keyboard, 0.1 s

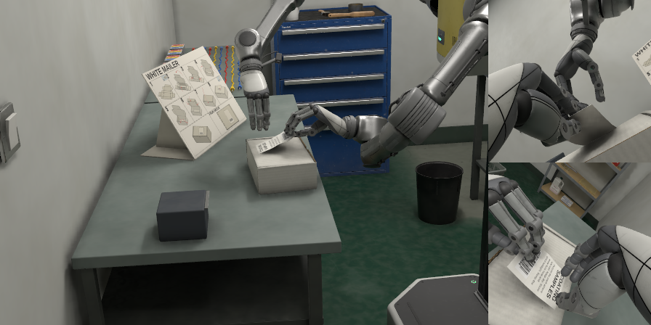R 16 556 1777, 1 100 -5, 9 -5 -100, 24, tips 15 31 134, 24 71 136, 6 71 136, -11 71 132. L 93 580 1758, -90 42 -11, 41 91 6, 0, tips 18 -44 133, 24 -56 135, 7 -58 135, -11 -56 130. Base. Camera 1580, -2 35 94, 100 6 0

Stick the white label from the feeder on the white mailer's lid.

R> d1 f11 s6 i1 x1 L> f2
